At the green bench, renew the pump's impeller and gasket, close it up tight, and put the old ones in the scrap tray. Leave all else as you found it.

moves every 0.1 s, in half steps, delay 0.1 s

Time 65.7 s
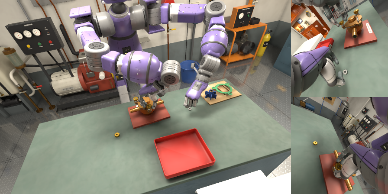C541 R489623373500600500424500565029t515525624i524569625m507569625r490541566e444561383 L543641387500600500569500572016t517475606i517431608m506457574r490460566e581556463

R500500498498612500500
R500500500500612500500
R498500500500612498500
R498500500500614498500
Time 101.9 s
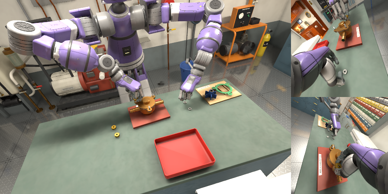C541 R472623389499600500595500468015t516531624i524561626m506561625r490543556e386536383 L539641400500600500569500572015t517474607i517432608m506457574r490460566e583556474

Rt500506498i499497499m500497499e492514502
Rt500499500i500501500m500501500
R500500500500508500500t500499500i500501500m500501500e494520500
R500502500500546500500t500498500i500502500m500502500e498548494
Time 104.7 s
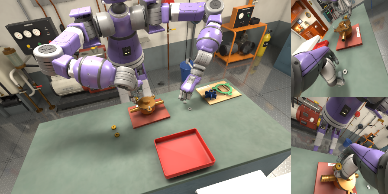C541 R472623388499600500539500592029t515525624i524568625m506569626r490540566e395555379 L539641400500600500569500572015t517474607i517432608m506457574r490460566e583556474

R500500502500606500500
R500498504500566498500
R500498504500524496500
R500500500500504498500
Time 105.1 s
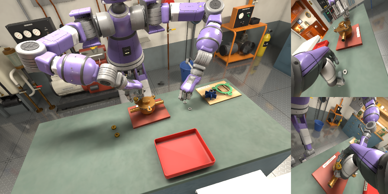C541 R472623388499600500584501554029t515525624i524568625m506569626r490540566e385552382 L539641400500600500569500572015t517474607i517432608m506457574r490460566e583556474

hold
Rt500502500i500499500m500496499
Rt500504500i500497500m500494499
Rm500495500
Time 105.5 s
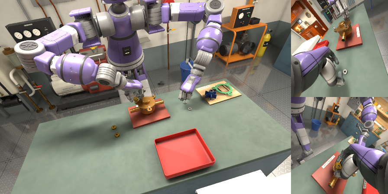C541 R472623388500600500585500553027t515526624i524568625m506567625r490540566e384552382 L539641400500600500569500572015t517474607i517432608m506457574r490460566e583556474

R500502500500498500500t500504500i500496500m500496500
Rt500503500i500497500m500501500
R500500500500498502500t500503500i500496500
Rt500499500i500496500
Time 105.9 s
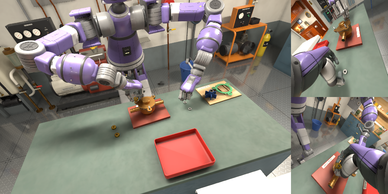C541 R472623388500600500584500554020t515529624i524564625m506565625r490540566e384552382 L539641400500600500569500572015t517474607i517432608m506457574r490460566e583556474

R500500500498498500500t500506498i499498499m500495498
R500500500498490498500t501513496i499496498m500492497r500500497
R498500498500454500500t501509498i499498499m500494499
R500500498500412502500t501510498i499496499r500500497
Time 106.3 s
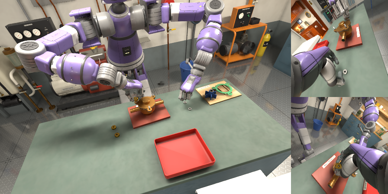C541 R472623389500600499583501556018t515531624i524563625m506564625r490540565e385553382 L539641400500600500569500572015t517474607i517432608m506457574r490460566e583556474

R500500500500390500500t500511497i499494499m499493498r500500497
R500500500500388500500t500513496i499493498m499492497
R500500500500386500500t499515495i499492497m500491496r500500497e602500487
R500500500500388502500t499517494i499491497m500490496r500501497
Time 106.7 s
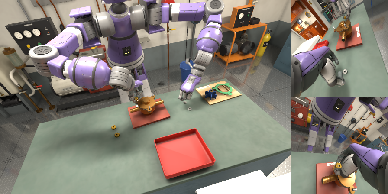C541 R472623388500600499515501599016t517532624i523563625m506563625r490540561e406557377 L539641400500600500569500572015t517474607i517432608m506457574r490460566e583556474

R500500500500388502500t499518494
R498500500500388502500r500501498
R498500500498386500500r500501498
R498500500498388500500
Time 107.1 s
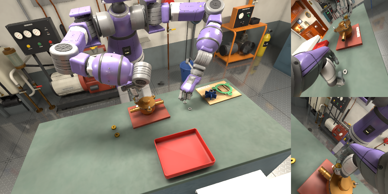C541 R472623388500600500446500584016t516532624i523562624m506563625r490541558e420556377 L539641400500600500569500572015t517474607i517432608m506457574r490460566e583556474

R498500500500386500500e550476508
R500500500500388502500i499494498r500501499e542456509
R498500500498390500500e532448509
R498500500500388500500
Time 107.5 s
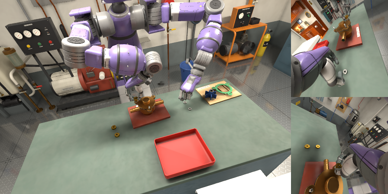C541 R473623389500600500400500506016t515531624i523562624m506563625r490542556e432548379 L539641400500600500569500572015t517474607i517432608m506457574r490460566e583556474

R496500498500390500500
R496500498500388500500
R496500498500388500500
R498502498500386500500
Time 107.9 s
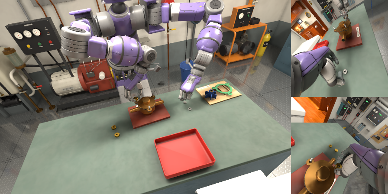C541 R473623389500600500428500431016t515531624i523561624m506562625r490543556e430541379 L539641400500600500569500572015t517474607i517432608m506457574r490460566e583556474

R498502498500388500500
R496500498500388500500
R496500498502388500500
R498502498502390500500e392482500
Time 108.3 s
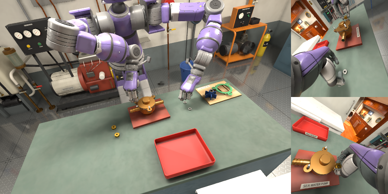C541 R473623389500600500502500400016t516531624i523561624m506562625r490543556e417534379 L539641400500600500569500572015t517474607i517432608m506457574r490460566e583556474

R498502498502388498500t498520493e362512503
R498500498502388498500e344546513
R498502498502388498500e365542523
R498502498502396498500
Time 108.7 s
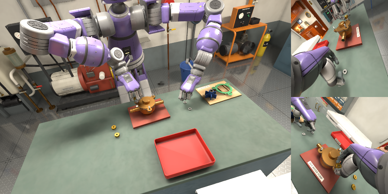C541 R472623389498600500574502433016t516531624i523562624m506563625r490543556e390539381 L539641400500600500569500572015t517474607i517432608m506457574r490460566e583556474

R500500496502430496500
R500500496
R500500496502496498500
hold
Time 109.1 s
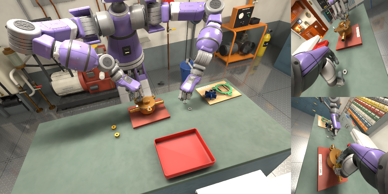C541 R472623389499600500595501468016t516532624i523562624m506563625r490543556e387535383 L539641400500600500569500572015t517474607i517432608m506457574r490460566e583556474

hold
Rt498515495i499495499m500492497
Rt499506499i500498500m500497499e490512500
Rt500499500i500501500m500501500
